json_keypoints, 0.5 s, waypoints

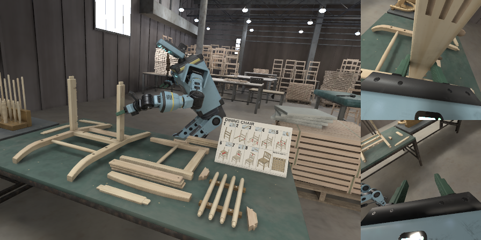R 221 -752 863, 75 44 -49, 51 -86 0, 68. L 589 538 842, 76 -45 -47, -51 -86 0, 50. Base. Camera 471 1893 1182, -18 -95 -26, -98 17 8
{"right": {"points": [131.2, -804.5, 921.9, 199.1, -713.8, 862.9, 243.5, -789.5, 862.7]}, "left": {"points": [497.6, 592.0, 898.5, 571.0, 508.1, 841.9, 606.5, 568.1, 842.0]}, "base": [0.0, 0.0, 0.000]}

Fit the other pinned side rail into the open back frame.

{"right": {"points": [131.2, -804.7, 921.8, 199.1, -713.9, 862.9, 243.4, -789.6, 862.6]}, "left": {"points": [497.2, 592.8, 891.7, 573.3, 513.3, 835.2, 603.6, 564.7, 835.4]}, "base": [-0.1, 0.3, 0.000]}
